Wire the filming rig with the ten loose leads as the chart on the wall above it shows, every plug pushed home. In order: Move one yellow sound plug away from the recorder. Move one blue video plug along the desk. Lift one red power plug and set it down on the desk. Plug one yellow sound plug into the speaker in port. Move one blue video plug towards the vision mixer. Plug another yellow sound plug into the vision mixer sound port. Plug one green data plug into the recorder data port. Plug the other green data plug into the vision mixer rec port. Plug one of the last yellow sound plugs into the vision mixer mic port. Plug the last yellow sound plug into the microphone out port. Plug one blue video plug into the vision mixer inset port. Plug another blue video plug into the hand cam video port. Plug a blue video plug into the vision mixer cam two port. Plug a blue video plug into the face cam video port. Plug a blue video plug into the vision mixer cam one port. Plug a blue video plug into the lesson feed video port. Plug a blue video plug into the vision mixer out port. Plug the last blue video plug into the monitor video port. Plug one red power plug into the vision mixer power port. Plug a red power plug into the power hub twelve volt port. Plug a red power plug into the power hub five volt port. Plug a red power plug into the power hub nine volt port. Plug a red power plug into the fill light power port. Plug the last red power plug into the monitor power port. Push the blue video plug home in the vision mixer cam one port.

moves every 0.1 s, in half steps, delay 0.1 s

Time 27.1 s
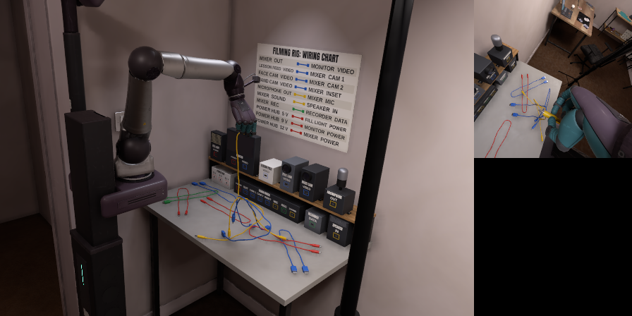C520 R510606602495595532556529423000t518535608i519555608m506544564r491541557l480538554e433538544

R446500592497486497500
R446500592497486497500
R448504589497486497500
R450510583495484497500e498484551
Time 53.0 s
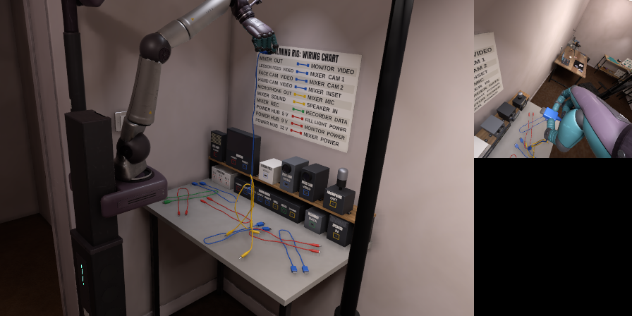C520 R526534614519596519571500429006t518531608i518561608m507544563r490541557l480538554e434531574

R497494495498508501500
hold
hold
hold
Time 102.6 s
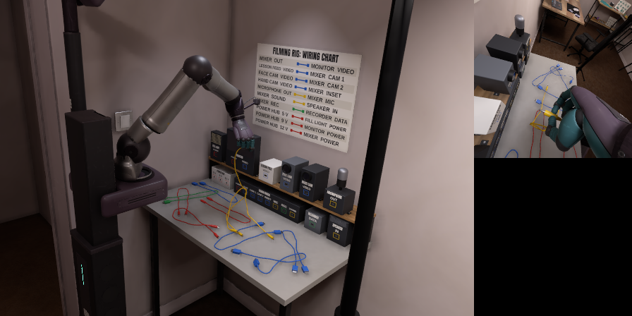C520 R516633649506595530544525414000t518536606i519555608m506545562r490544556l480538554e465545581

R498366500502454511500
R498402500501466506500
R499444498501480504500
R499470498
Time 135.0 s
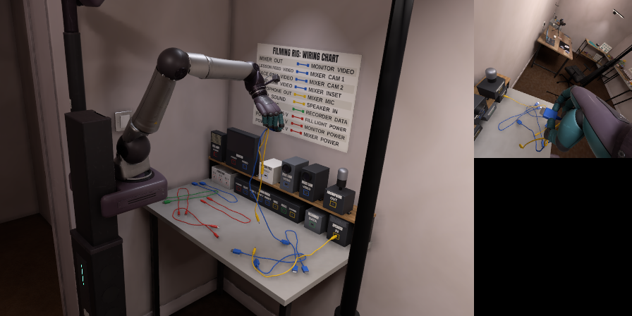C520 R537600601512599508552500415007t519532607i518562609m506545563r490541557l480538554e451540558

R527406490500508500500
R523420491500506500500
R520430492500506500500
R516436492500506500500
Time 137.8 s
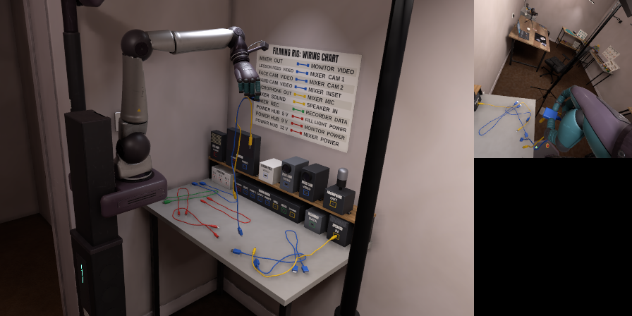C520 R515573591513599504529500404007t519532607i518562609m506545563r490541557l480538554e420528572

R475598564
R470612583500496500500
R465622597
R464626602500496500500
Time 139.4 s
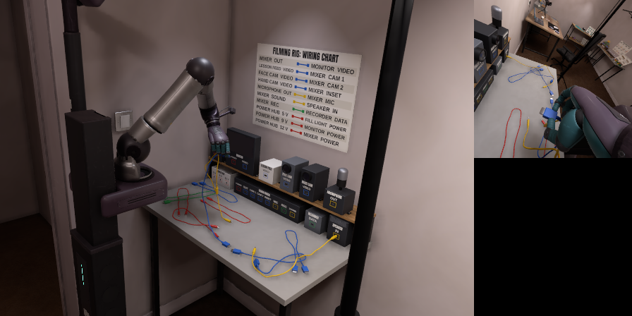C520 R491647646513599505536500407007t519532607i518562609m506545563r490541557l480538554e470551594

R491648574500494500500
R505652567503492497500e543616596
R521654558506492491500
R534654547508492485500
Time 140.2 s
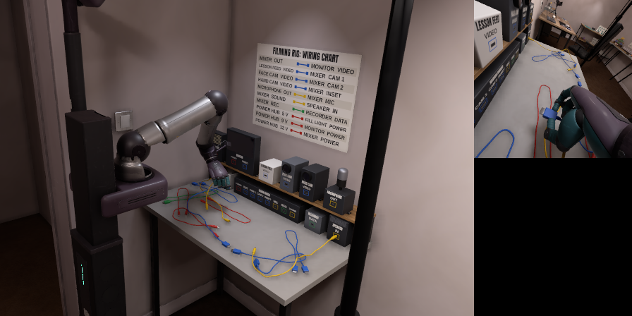C520 R495694666523597510542499409007t519532607i518562609m506545563r490541557l480538554e481584623

R544606506511496478500
R530580503508496485500
R516548500506498491500
R509524498
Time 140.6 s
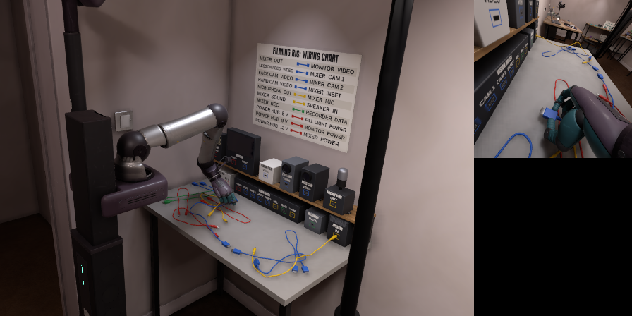C520 R503712668535592516545499411007t519532607i518562609m506545563r490541557l480538554e482597630

hold
hold
hold
hold
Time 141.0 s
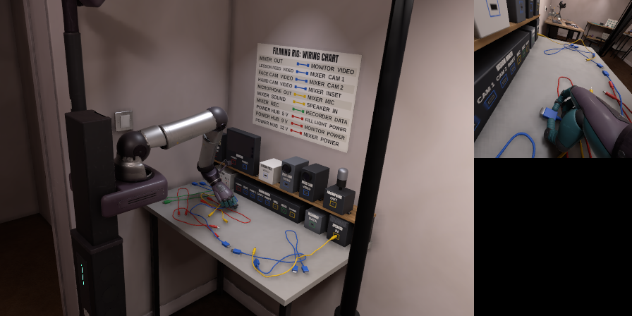C520 R504715668536591518545500411007t519532607i518562609m506545563r490541557l480538554e482600631

hold
hold
R501498496
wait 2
R500502498
R500506498
hold
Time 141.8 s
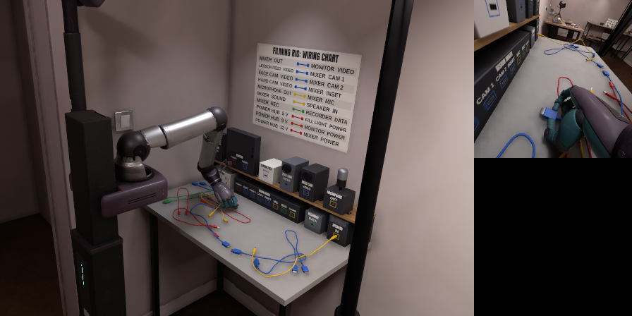C520 R505715668536591518545500411007t519532607i518562609m506545563r490541557l480538554e482600630

R499504498
R499502498
hold
hold
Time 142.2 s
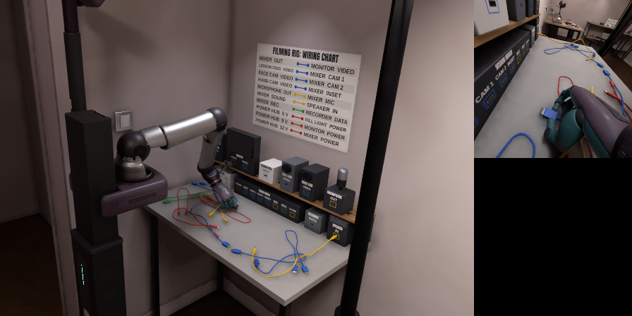C520 R505716668536591518545500411007t519532607i518562609m506545563r490541557l480538554e482600631

hold
Rt502522486i505477484l500500501
Rt500508496i501491496l500500501
Rt500499500i500501500l501500500
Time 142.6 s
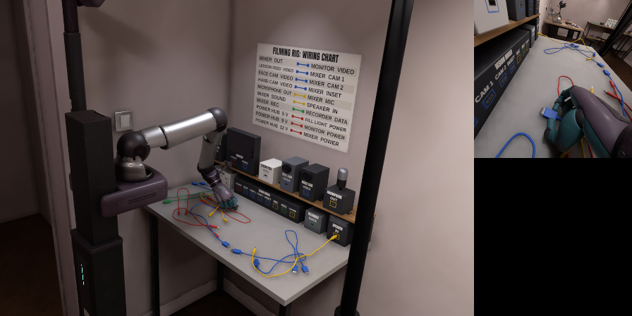C520 R505716668536591518545500411007t519531607i518561609m506545563r490541557l479538554e482600631

Rt499497500i500503500l501500500
Rt500494501i500506500
Rt499492501i499507499m500499505r500499502l500500502
Rt499496499i499505499m500500506r500499506
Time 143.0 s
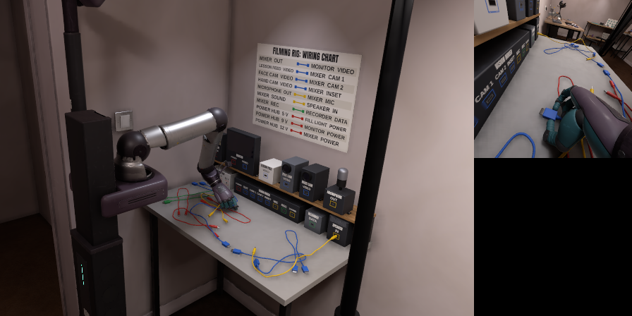C520 R505716668536591518545500411013t518527608i518566609m506545563r490541557l480538554e482600631

Ri500502499m500500506l500501504
Rt499501499m500500506r500499504l500500503
Ri500499500m500499505r500500502l500500503
Rt500501500m500499504r500500502
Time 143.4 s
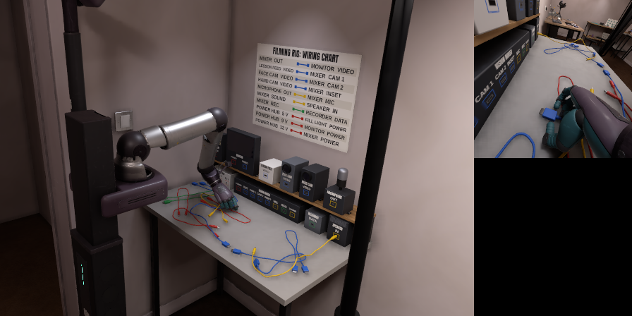C520 R505716668536591518545500411017t517524607i517569608m506544571r490540563l479539558e482600631

hold
Rr500500502
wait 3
R500494498
R501486496
R503470488504496501500
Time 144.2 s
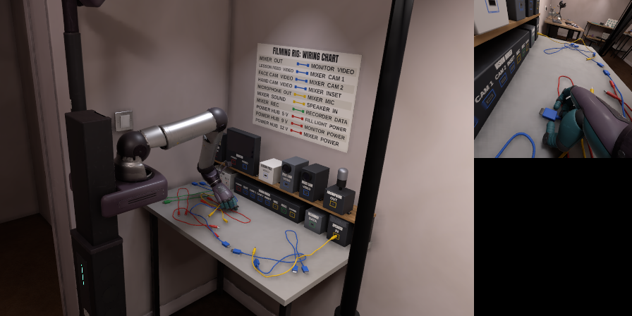C520 R505716668536591518545500411016t517525607i517568608m506543574r491540566l479539559e482600631

R504454474507492504500
R511436445517480508500e528414416
R519424412523466514500e535386369
R526424371532452520500e533364315
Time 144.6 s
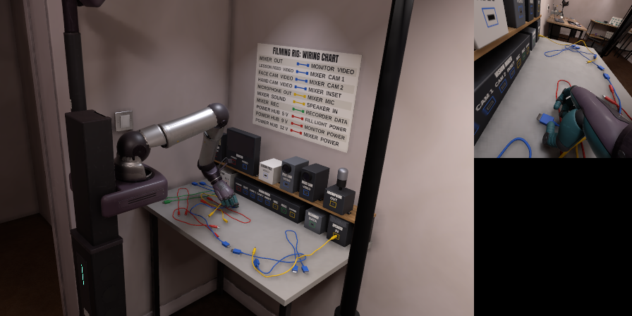C520 R505711665534591523548503413016t517525607i517568608m506543574r491540566l479539559e483593626

R531434341537440527500e521368271
R530452318536436529500e503388250
R529470307530434528500e486418246
R526484303521436523500e469444265
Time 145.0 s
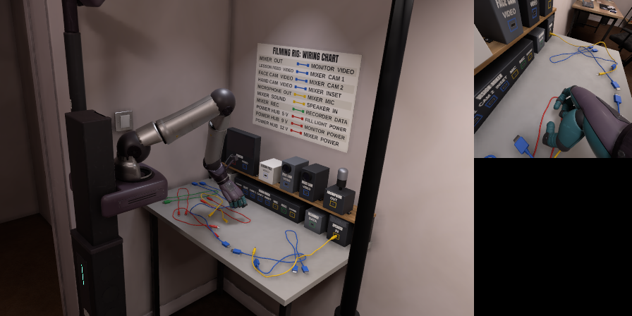C520 R510700645514588546569524432016t517525607i517568608m506543574r491540566l479539559e488574595

R524492302513440515500
R524498302501448502500
R523502304494454490500
R523510306487462476500
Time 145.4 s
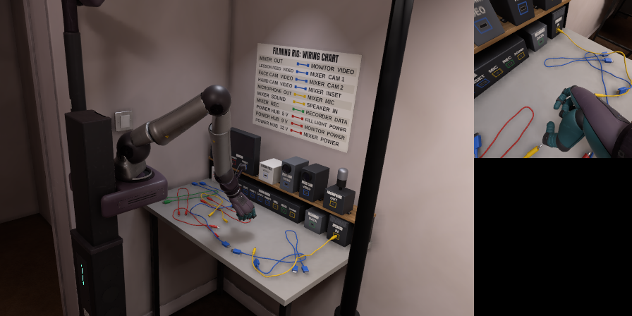C520 R514698616489583554584537459016t517525607i517568608m506543574r491540566l479539559e483567560

R522516310483468465500
R520522320481474457500
R518528338484480453500
R514528372487486460500e404592348
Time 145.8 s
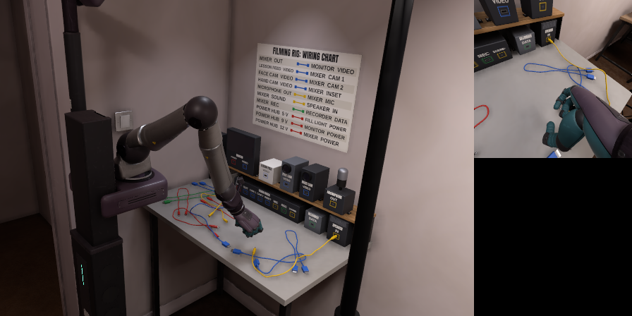C520 R518700586492589545594521474016t517525607i517568608m506543574r491540566l479539559e472572532

R509524408491490469500e418582386
R505516446494494480500e446554432
hold
hold
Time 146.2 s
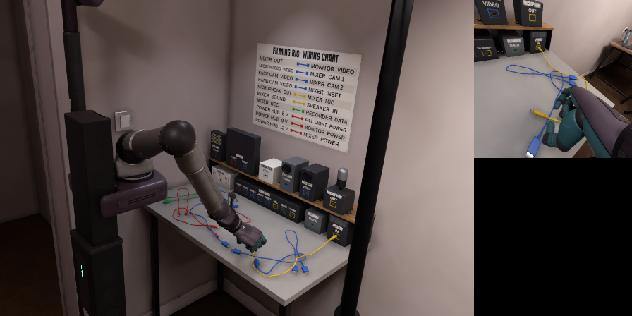C520 R520704568506591540598502480016t517525607i517568608m506543574r491540566l479539559e459585512

hold
hold
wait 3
R497500503
R497500505
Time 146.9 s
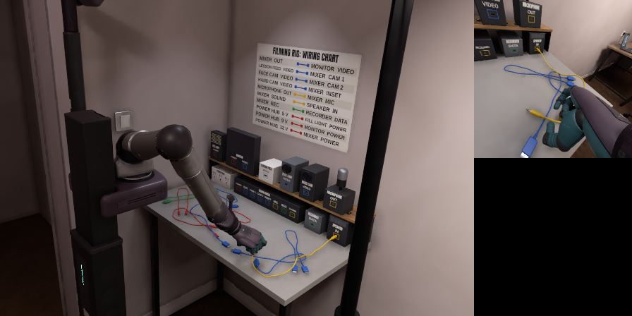C520 R520705567508591540598500481016t517525607i517568608m506543574r491540566l479539559e458586510

hold
hold
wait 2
R503504507t500502499i501498499
R507510516500502500500t500509497i501492497m500500498r499500498l500501499
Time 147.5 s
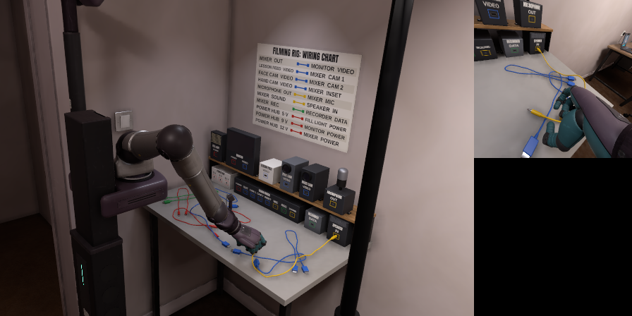C520 R520705568508591540598500481016t517525607i517568608m506543574r491540566l479539559e458586510

R512522529t500504499i500496499m499500500r499500500l500501500
R517532541500504500500t501510497i502491497m500500498r500500498l500501498
R519540543t500498501i500499501m500500501r500500501l500500501
R516544539500504498500t500496502i499503502
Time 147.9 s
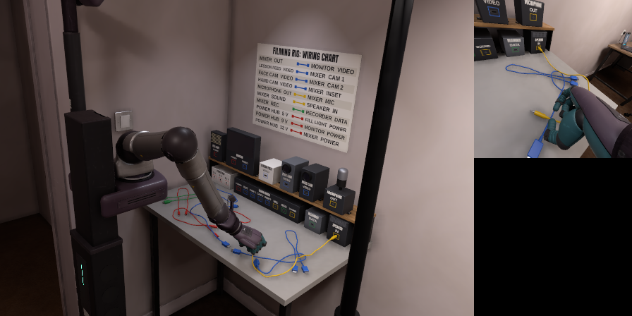C520 R522708571508591540598500480006t517532605i518562606m506543573r490540565l479539559e462589513

R510540527m500500502
R505536515t500497501
R501526506
R500518502
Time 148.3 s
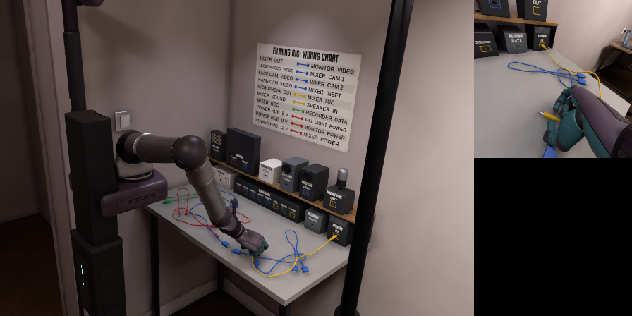C520 R524714576509591540598500478011t517528607i517565608m506543574r490540566l478539559e468596515

R500510502
hold
hold
hold
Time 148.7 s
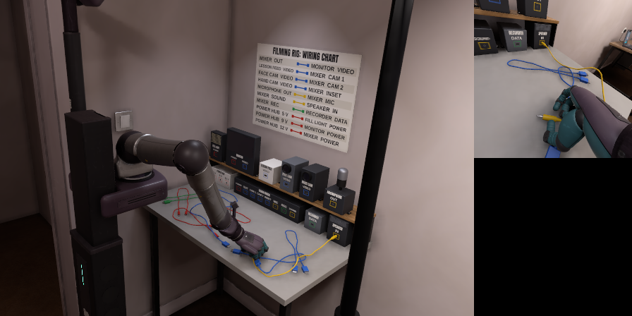C520 R524717576509591540598500478011t518528606i517565608m506543574r490540566l478539560e469598515

hold
Rt500505500i501495500
hold
Ri501495500
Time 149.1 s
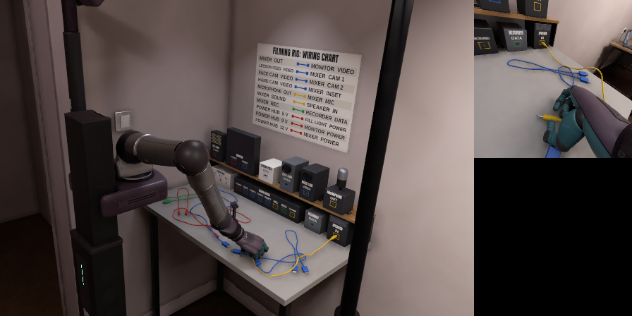C520 R524717576509591540598500478010t518529606i518565608m506543574r490540566l478539560e469598515

Ri500495500
Rt500501500i500495500
Rt500502500i500495500
Rt500503500i501495500
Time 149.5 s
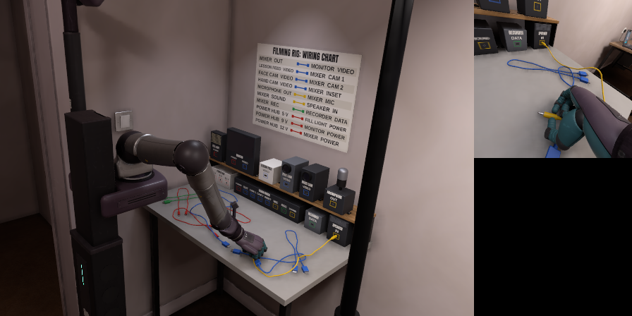C520 R524717576509591540598500478002t518533607i518558608m506543574r490540566l478539560e469598515

Rt500499500
R498500500t501509495i502491494m500500499r500500499l501500499
R498502501t503520487i504482486m500500497r500500497l501500497
Rt504528479i506476478
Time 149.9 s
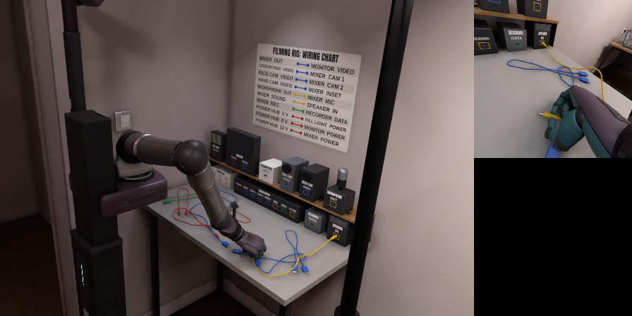C520 R524717576509591540598500478000t518534607i519554608m506543574r490540566l479539559e469598515

Rt503526481i506477479m500500497r500500497
R498502501t502524485i505478483m500500497r500500497l501500498
Rt502519488i505481486m500500497l501500498
Rt501515491i504484489m500500497r500500497l500500498
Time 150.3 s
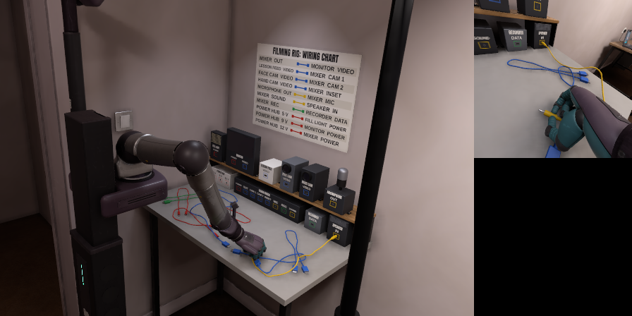C520 R524717576509591540598500478000t518536606i519555608m506543570r490540562l479539556e469599515

Rt501518489i504482487m500500497r500500497l500500498
Rt502521487i505480485m500500497l500500498
Rt502523484i505478482m500500497r500501497l500501498
Rt503525481i506476479m500500497l500501498
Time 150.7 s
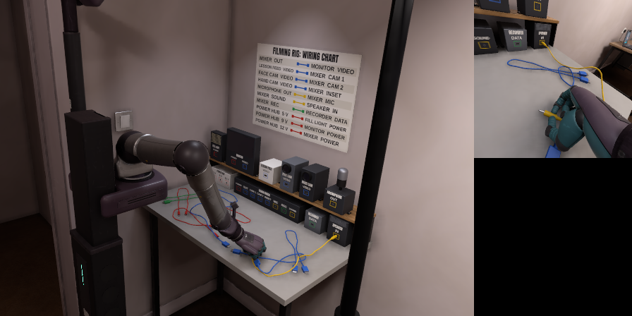C520 R524717576509591540598499478000t518536606i519555609m507543566r490540559l479539553e469599515

Rt504528479i507474476m500501498
Rm500501498r500501499l500501499
Rm500501499
Rt503527479m500501499r500502499l500501499
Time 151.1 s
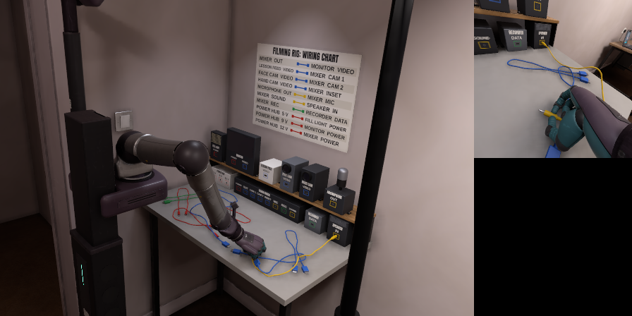C520 R524717576509591540598499478000t518536606i519555609m507544563r490541557l478541552e469599515

hold
hold
Rr499501500l502497504
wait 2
Rl501499501
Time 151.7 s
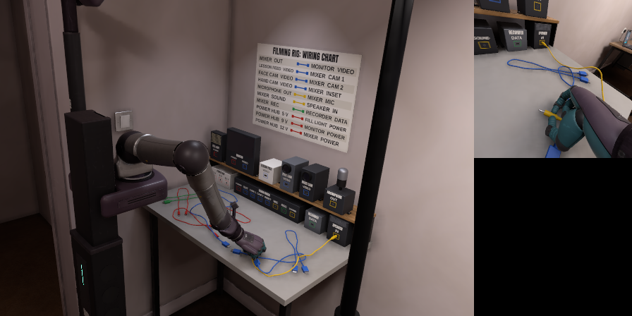C520 R524717576509591540598499478000t518536606i519555609m507545563r490543557l479539553e469599515

hold
hold
hold
hold
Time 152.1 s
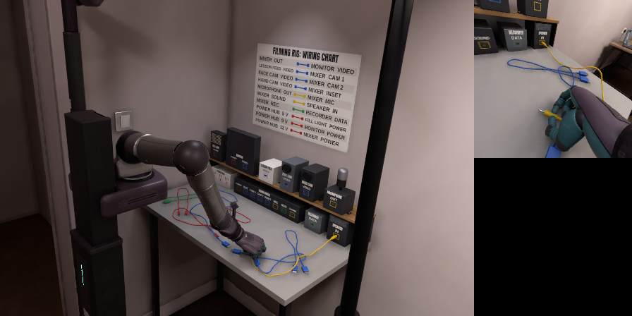C520 R524717576509591540598499478000t518536606i519555609m507545563r490543557l479538554e469599515

hold
hold
hold
hold
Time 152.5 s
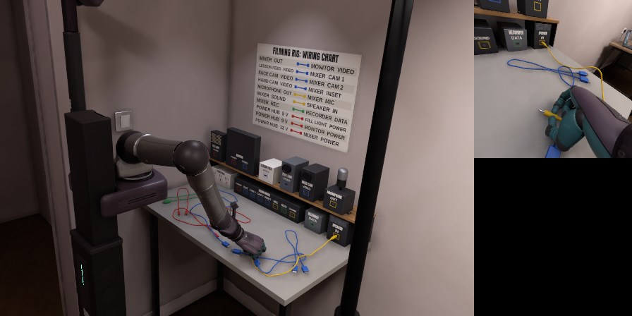C520 R524717576509591540598499478000t518536606i519555609m507545563r490543557l479538554e469599515

hold
R498494500
R500482500
R502452499500502500500
R509418498500506500500
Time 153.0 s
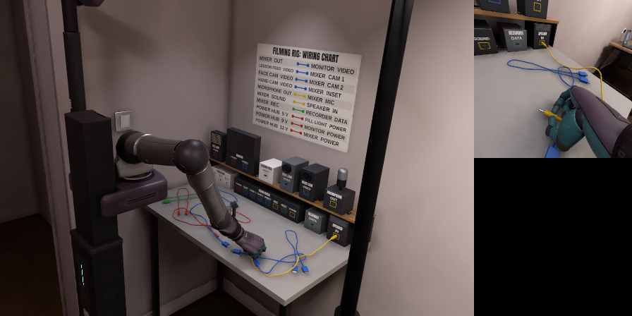C520 R524716576509591540598500478000t518536606i519555609m507545563r490543557l479538554e469598515

R515378495500510500500
R523348491500516502500
R529326488500518502500
R533316489500522502500
